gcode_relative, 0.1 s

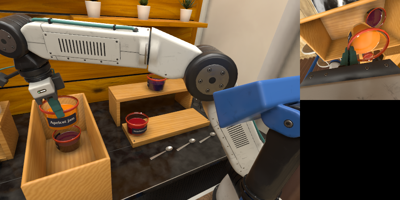R 556 512 291, 4 -22 -97, 100 1 3, 3. Camera 64 482 586, 77 -42 -48, -45 -89 7

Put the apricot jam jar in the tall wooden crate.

G91 G1 X-0.4 Y0.5 Z-14.8 A-0.2 B-0.2 C0.0 S0.0
